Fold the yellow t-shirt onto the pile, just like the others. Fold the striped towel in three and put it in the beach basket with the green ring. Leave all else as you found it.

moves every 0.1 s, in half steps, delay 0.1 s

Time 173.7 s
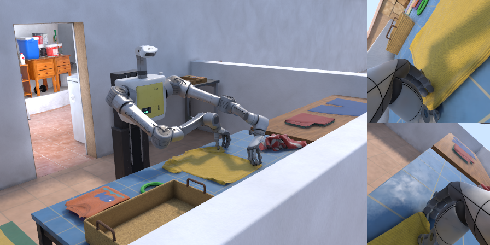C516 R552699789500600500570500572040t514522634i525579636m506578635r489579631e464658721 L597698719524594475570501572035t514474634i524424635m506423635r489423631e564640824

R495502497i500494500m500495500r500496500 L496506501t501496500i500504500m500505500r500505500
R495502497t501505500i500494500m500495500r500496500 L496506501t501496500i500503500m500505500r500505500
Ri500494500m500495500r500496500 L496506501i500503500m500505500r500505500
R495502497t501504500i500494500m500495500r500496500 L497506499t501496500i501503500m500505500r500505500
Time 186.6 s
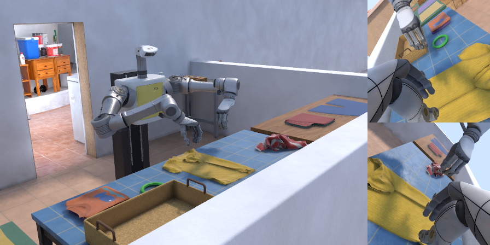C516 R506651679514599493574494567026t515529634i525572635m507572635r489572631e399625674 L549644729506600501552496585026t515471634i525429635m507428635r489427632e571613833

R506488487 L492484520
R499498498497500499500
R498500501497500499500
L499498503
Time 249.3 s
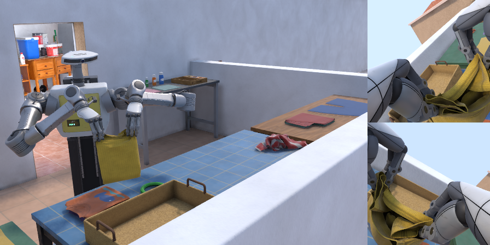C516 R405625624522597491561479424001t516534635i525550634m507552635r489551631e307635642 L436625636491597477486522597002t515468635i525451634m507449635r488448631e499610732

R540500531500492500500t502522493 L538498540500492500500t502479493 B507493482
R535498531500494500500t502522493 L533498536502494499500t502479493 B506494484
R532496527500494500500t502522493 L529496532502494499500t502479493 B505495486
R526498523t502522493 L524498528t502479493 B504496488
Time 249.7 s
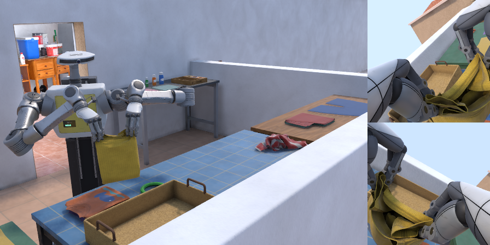C516 R405625623522597491561479424001t516534635i525550634m507552635r489551631e306634641 L435625636491597477486521597002t515468635i525451634m507449635r488448631e498604734

R518498517499496498500t502522493 L518498522500496500500t502479493 B503497491
R513498513t502522493 L513498515t502479493 B502498493
Rt502522493 L505496509t502479493 B501498496
R501498504t502522493 Lt502478493
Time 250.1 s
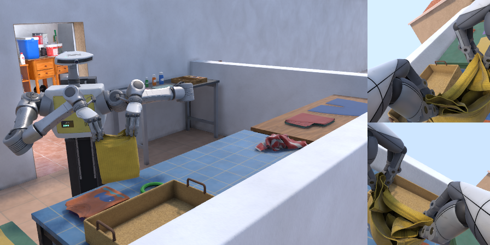C516 R404625623523597491561479424001t516534635i525550634m507552635r489551631e305633642 L435625636491597477486521597002t515468635i525452634m507449635r488448631e496599737

Rt502522493 Lt502478493
Rt502522493 L499498503t502479493
Rt502522493 Lt502479493
Rt502522493 Lt502479493
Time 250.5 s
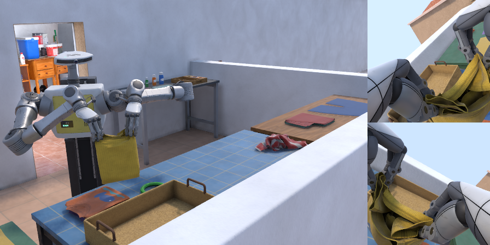C516 R404625623523597491561479423001t516534635i525550634m507552635r489551631e304633642 L435625636491597478486521597002t515468635i525452634m507449635r488448631e496599737

Rt502522493 Lt502478493
Rt502522493 Lt502478493
Rt502522493 Lt502478493
Rt502522493 Lt502479493
Rt502522493 Lt502479493
R497498503500504500500t502522493 L498498501500502500500t502478493
R496500508500510500500t502522493e496482495 L499498496500510500500t502478493
R495500512500516500500t502522493e492466490 L500500494500518500500t502478493
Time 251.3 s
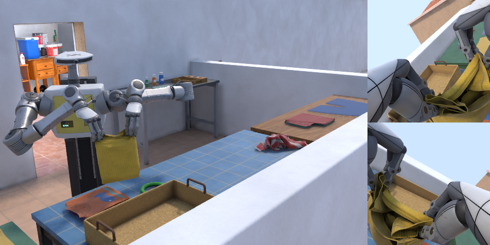C516 R404625623523597491560479423001t516534635i525550634m507552635r489551631e305633642 L435625636490597478487521597002t515468635i524452634m507449635r488448631e496599737

R495498512500520500500t502522493e494458489 L502500493500520500500t502479493
R495500512502520499500t503523492e498466492 L502500493500520500500t502479493
R495500512503520501500t503523492 L502500493500518500500t502478493
R494502513503520501500t502522493e517484501 L501502491502520499500t502478494
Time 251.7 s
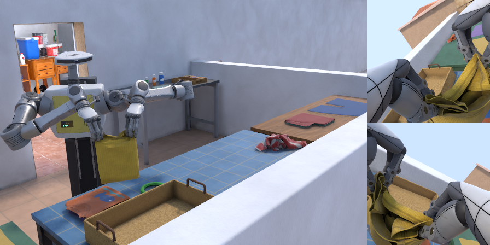C516 R404626625521597488549479415001t516534635i525550634m507552635r489551631e303626640 L436626634487597480500521598002t515468635i524452634m507449635r488448631e496598739

R497502516503522501500t502522493e515476499 L501500489502522499500t502479494
R497502516500524500500t502522493e514462498 L500500487503524501500t502477493m499505497
R497500518500526500500t502522493e514456498 L500502487501526502500t502479493
R497502518503526501500t503523492e515460499 L499502485500526500500t502477492
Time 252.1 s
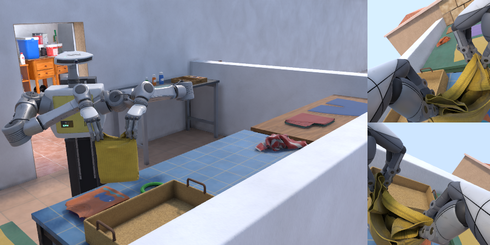C516 R403627628519597486534480408001t516534635i525550634m507552635r489551631e306621640 L436627631484597484516519597002t515468635i525451634m507449635r488448631e496598738

R497502518503526501500t503527490i496489495m499493496e520460502 L498502486502526499500t503473491i497510496m499506497
R499502517502526499500t503528490e522460503 L496502487502526499500t503473490
R499502517502524499500t503523492i497491496m499494497e522456503 L496502487502524499500t503477492i496507496
R499502517503524501500t502521493e523456505 L498502486502524499500t502479493i496506497m501505497
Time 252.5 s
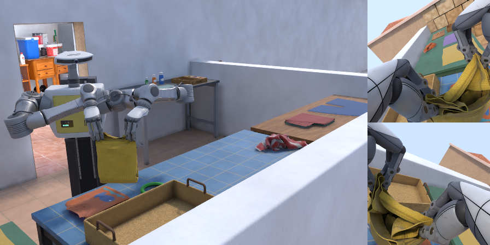C516 R403628631516597484518482403001t516534635i525550634m507552635r489551631e310612640 L436628628481597488533518593001t515468635i527452634m506449635r488448631e496601733

R501502516503526501500t503525491i497489495m499493496e528456510 L496500487502526499500t502479493i496506497
R504502518502526499500t503525491e528462510 L494502487502526499500t503476492i497510496m500506497
R503500516502526499500t503525491e529462512 L494500487502524499500t503476492
R501500516502526499500t503529489i494490495m499492495e530460514 L492502488502524499500t502480494i497508497m499505498
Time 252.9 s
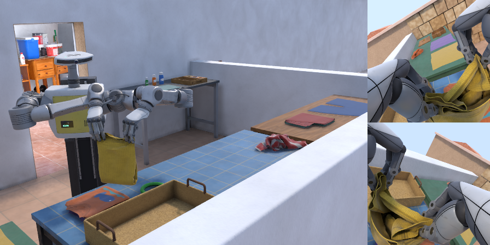C516 R404629634513598483497483401000t516535635i527549634m507552636r489551631e315603641 L436629625480598493552516584001t516467635i526450634m507449635r488448631e495606726

R503502516502524499500t504532487i493488494m499490495e530460515 L492502488501526497500t502479493i496507497
R503502516502524499500t503529489i494490495m499491496e531458517 L491502486501526497500t502479493
R505502515502526499500t503525491i494491496m499492496e530452520 L489500487502524499500t502479493
R505502515502526499500t503528489i494489494m498491495e533452523 L490502489502524499500t503476492i497509496m499506497
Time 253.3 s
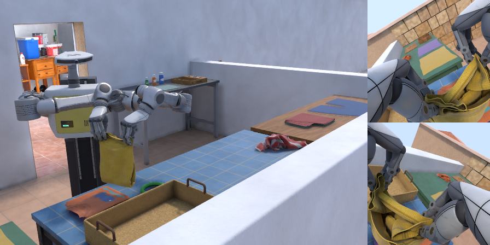C516 R405630637511598482479484404000t516535635i527550634m508553636r489551631e321594644 L434630622480598498567515573001t516467635i524451634m507449635r488448631e493610717

R507500515502524499500t504532487i494486493m498490495e531456524 L491502490501526497500t503475492
R507500515502524499500t504535485i495482491m498489494e533464525 L488502489501526497500t502478493i498508496
R507500515502526499500t505538482i495480490m499488493e533470525 L486502490501524497500t503474491i498511495m500506496
R506502513502522499500t504533486i495483492m499490494e528476522 L489500491500520500500t502477493i498509496m500505497
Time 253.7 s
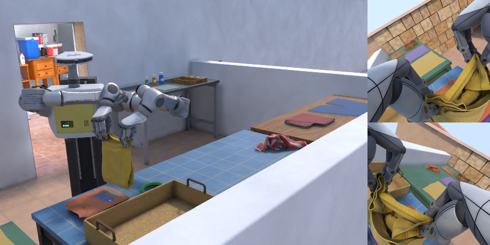C516 R407631639508598481463486408000t516536635i524552635m506552636r489551631e327584649 L433631619480598503578514561001t516467635i523451634m506450635r488448631e489614708

Rt503525491i496488495m501493496 L494498496500512500500t502479493i499507497
Rt502520493i497491496m503495498 L496498501t502479494
Rt502521493i498490496 Lt502479494
Rt502521493 Lt502479494
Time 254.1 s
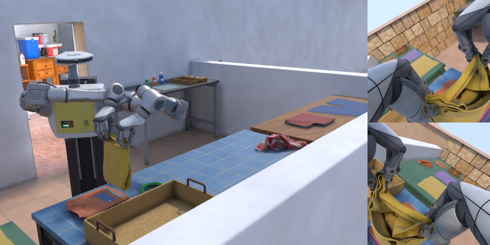C516 R408631641506598482452487413000t516535635i521552635m506551635r489551631e331581652 L432631618481598506585513551001t516468635i524451634m506450635r488448631e487615704

Rt502521493 Lt502479493
Rt502521493 Lt502479493
Rt502521493 Lt502479493
R499498504t502521493 L499498503t502479493
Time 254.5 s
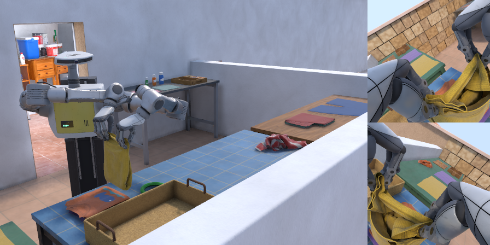C516 R408631641506598482452487413000t516535635i523551635m506551636r489551631e331581652 L432631618481598506585513551001t515468635i525451634m506449635r488448631e487615704

R503498510t502521493 L505498509t502479493 B502498498
R512498517t502521493 L514496518500498500500t502479493 B504496496
R518498522499498498500t502521493 L521496525t502479493 B507494494
R523496524499496498500t502521493 L524498528500496500500t502479493 B508492492
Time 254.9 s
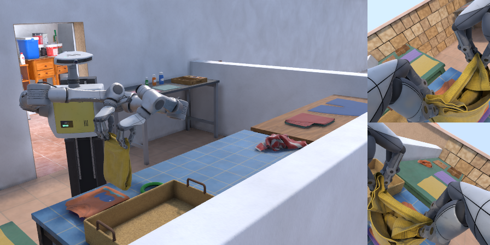C516 R408631642506598482451487414000t516535635i523551635m506551636r489551631e331581652 L432631618481598506585513551001t515468635i524452634m506449635r488448631e487614704

R523498526500496500500t502521493 L526498527t502479493 B508492491
R518498524t502521493 L521496525500498500500t502479493 B507493493
R512498517500498500500t502521493 L515496520t502479493 B505495495
R506498511t502521493 Lt502479493
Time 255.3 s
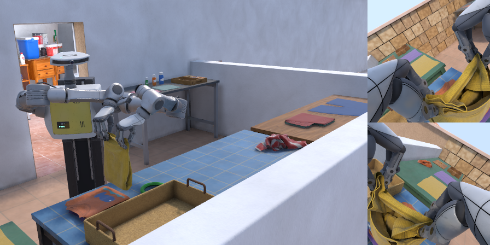C516 R408631641506598481451487414000t516535635i523551635m506551636r489551631e331581652 L431631617481598506585513551001t515468635i524452634m506450635r488448631e486613704

Rt502521493 Lt502479493
Rt502521493 Lt502479493
Rt502521493 Lt502479493
Rt502521493 Lt502479493
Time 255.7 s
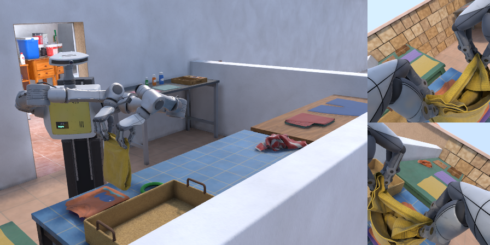C516 R408631641506598481452487414000t516535635i523551635m506551636r489551631e331581652 L432631618481598506585514551001t515468635i524452634m506450635r488448631e486613704

Rt502521493 Lt502479494
Rt502521493 Lt502479494
Rt502521493 Lt502479493
Rt502521493 Lt502479493
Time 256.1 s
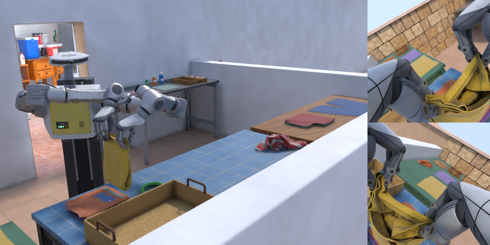C516 R408631641506598482452487414000t516535635i523551635m506551636r489551631e331581652 L431631618481598506585513551001t515468635i524452634m506450635r488448631e486613704

Rt502521493 Lt502479493
Rt502521493 Lt502479493
Rt502521493 Lt502479493
Rt502521493 Lt502479494
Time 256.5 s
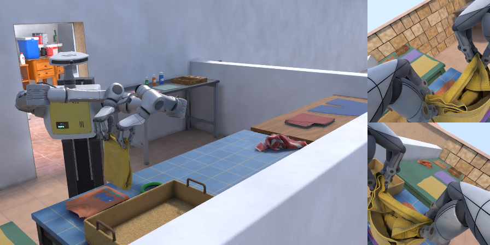C516 R408631641506598482452487414000t516535635i523551635m506551636r489551631e331581652 L432631618481598506585513551001t515468635i524452634m506450635r488448631e486613704

Rt502521493 Lt502479494
Rt502521493 Lt502479493
Rt502521493 Lt502479493
Rt502521493 Lt502479493
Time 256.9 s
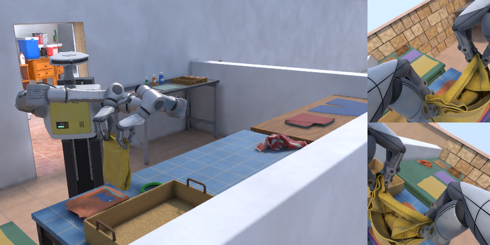C516 R408631641506598482452487414000t516535635i523551635m506551636r489551631e331581652 L431631618481598506585513551001t515468635i524452634m506450635r488448631e486613704

Rt502521493 Lt502479493
Rt502521493 Lt502479493
Rt502521493 Lt502479493
Rt502521493 Lt502479494
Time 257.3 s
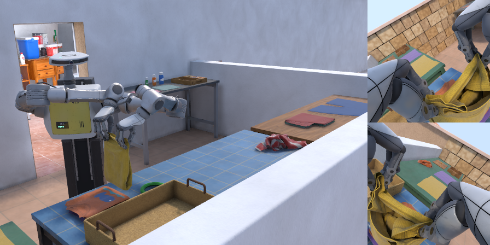C516 R408631641506598482452487414000t516535635i523551635m506551636r489551631e331581652 L431631618481598506585513551001t515468635i524452634m506450635r488448631e486613704

Rt502521493 Lt502479494
Rt502521493 Lt502479493
R496500501t502521493 L496498501t502479493
R492508496503500497500t502521493e492496496 L493508498503500497500t502479493
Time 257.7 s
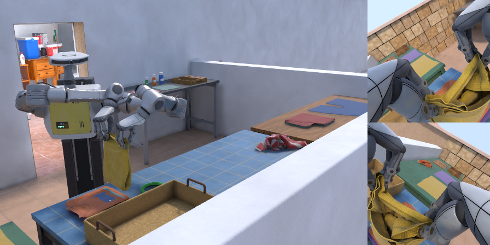C516 R408631641506598482452487414000t516535635i523551635m506551636r489551631e331581652 L431631618481598506585513551001t515468635i524452634m506450635r488448631e486613704

R487520492506500494500t502521493e480488492 L487520492506500492500t502479493
R484526488510500491500t503523492i498489495e476482491 L484526488507500489500t502479493
R481526487510500491500t503527490i498487494m500493496e474480492 L484528488510500491500t502479493
R481524487508500491500t504531488i497485493m499492495e474482492 L483526487508500491500t502479493
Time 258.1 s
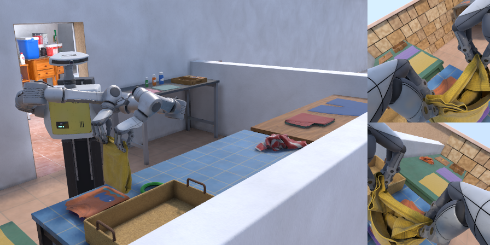C516 R406635640509598484451491413000t516535635i523551635m506551636r489551631e327579650 L430634616484598509586509551001t515468635i524452634m506450635r488448631e484614701

R481526487508500491500t504534486i498482492m499491495e474484492 L482526485508500491500t502478494
R481526485510500491500t505537483i498480490m499490494e472500486 L481526485508500491500t502478494
R479526481510500491500t505540481i495480490m499489494 L480526483508500491500t502478493
R476526478511500490500t505538483i495482491m500490494 L477526480509500489500t502479493
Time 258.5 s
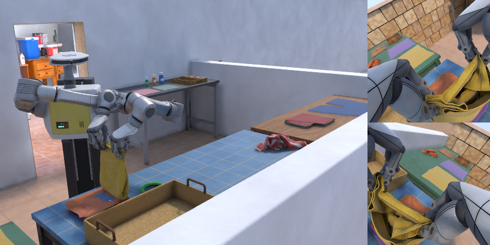C516 R403641636516598492451501413000t516535635i524550634m506551635r489551631e321576648 L427642613491598516586499551001t515468635i524452634m506450635r488448631e481616694

R472526478513500487500t504530488i496486493m501493496 L474526477513500487500t502479493
R471528476513500487500t502522493i497490496m500495497 L469526476512500486500t502479493
R470528474513500487500t502521493i498491496 L469526474512500486500t502479493
R471528476515500487500t502520493e446548471 L471526476512500486500t502479493
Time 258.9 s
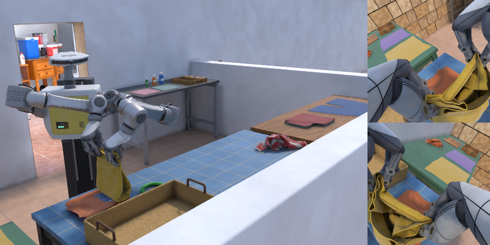C516 R398648631525597500451512414000t516536635i524552635m505551635r489551631e311582642 L422648608500597525585487551001t515468635i524452634m506450635r488448631e475618685

R471526476514500485500t502521493e443552472 L473526475514500485500t503477493i497507497
R470528474514500485500t502520493 L473528475514500485500t502477493
R471526476513500487500t502520493 L474526477512500486500t503477493
R481516485508500491500t502520493 L481516485t503473491i498510495m499506497
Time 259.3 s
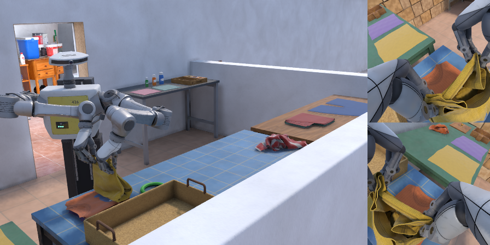C516 R393654626534593510453526416000t516536635i525551635m507551635r489551631e299591636 L417654602510593535583473548001t515468635i523451634m506450635r488448631e466618674

Rt502520493 L492504496501500497500t503474491
R499498504t502520493 Lt502478493i499509496m500505498
R501498504500500500500t502521493 Lt502480494
Rt502521493 Lt502480494
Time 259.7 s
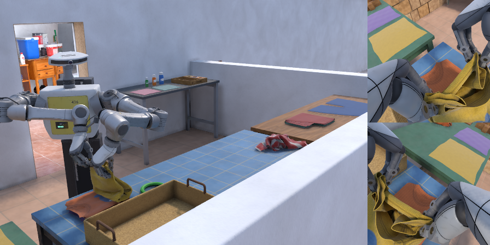C516 R391656624538592514455531417000t516536635i525551635m507551635r489551631e295594635 L415656600513592538582469547001t516466635i522449634m506450635r488448631e463619671

Rt502521493 Lt502480493i499509496
R497498503t502521493 L497498503t502480493
R502496508t502521493 L502496508t502480493m499505497 B501499499
R508496510t502521493 L508496512500498500500t502480493 B503497499
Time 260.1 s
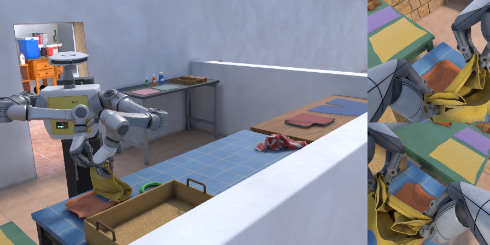C516 R391656624538591514454531417000t516536635i525551635m507551635r489551631e295594635 L415656600513592538582469548001t516467635i524450634m507450635r488448631e463619671

R511498513500498500500t502521493 L511498513t502480494 B505495498
R512500517t502521493 L512498517t502480494 B506494497
R515498520t502521493 L517498520t502480494 B508493496
R521496525500498500500t502521493 L523498526500498500500t502480494 B509491496
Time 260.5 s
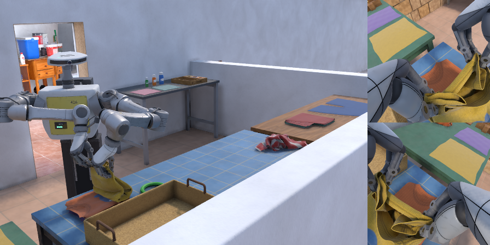C516 R391656624538592514455531417000t516536635i525551635m507551635r489551631e295594634 L415656601513592538582469548001t516467635i524450634m506450635r488448631e463619670

R525498526t502521493 L526498529t502480494 B510490496
R526498527500498500500t502521493 L526496529500498500500t502480493 B510490496
R524498530t502521493 L527496531500498500500t502480493 B511489495
R527498531499498498500t502521493 L529498532500498500500t502480493 B511489495
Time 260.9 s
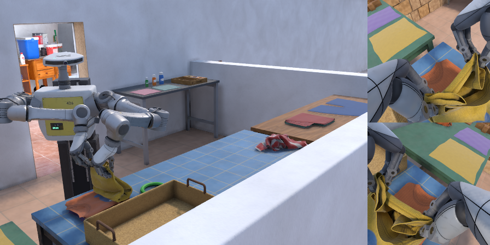C516 R391656624538592514454531417000t516536635i525551635m507551635r489551631e296594631 L415656601513592538582469548001t516467635i524450634m506450635r488448631e464618670

R527498531499496498500t502521493 L529498531t502480494 B511489495
R526498529t502521493 L527498531502498499500t502480494 B511489495
R526498527500498500500t502521493 L527498531t502480494 B510489495
R523498526t502521493 L526496527500498500500t502480494 B509490495
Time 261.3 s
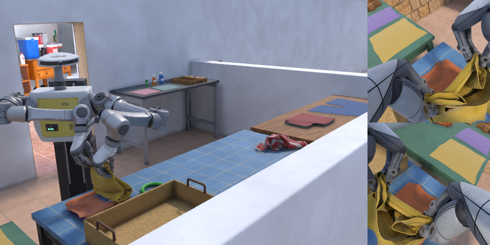C516 R391656624538591514455531416000t516536635i525551635m507551635r489551631e296594628 L415656601513592538582469548001t516467635i524450634m506450635r488448631e464618670

R519498525500498500500t502521493e528496510 L523496524t502480494 B509492496
R518496522t502521493 L518498524500498500500t502480494 B508493496
R516498516t502521493 L516498518t502480493 B506494497
R511498513t502521493 L511498515t502480493 B505495498
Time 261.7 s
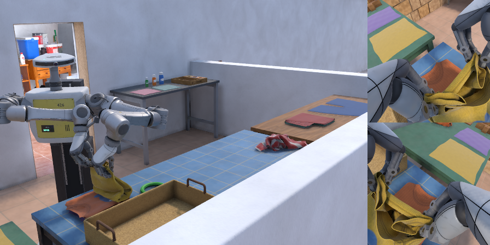C516 R391656624538592514455531417000t516536635i525551635m507551635r489551631e296594626 L415656600513592538582469548001t516467635i524450634m506450635r488448631e464616671

R504496511t502521493 L506496511t502480493 B503497499
Rt502521493 Lt502480494 B502498499
R499498504500498500500t502521493 L499498504t502480494
Rt502521493 Lt502480494
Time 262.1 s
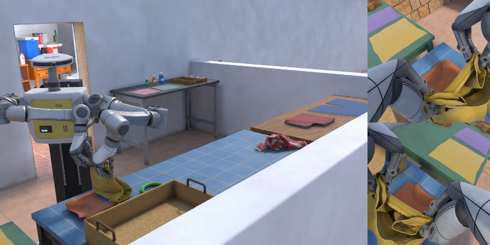C516 R391656624538592514454531417000t516536635i525551635m507551635r489551631e296594626 L415656600513592538582469548001t516467634i524450634m506450635r488448631e463616671

Rt502521493 Lt502480494
Rt502521493 Lt502480494
Rt502521493 Lt502480494
Rt502521493 Lt502480493
Rt502521493 Lt502480493
Rt502521493 Lt502480493
Rt502521493 Lt502480494
Rt502521493 Lt502480494
R490506495503500497500t502521493 L490504495503500497500t502480494
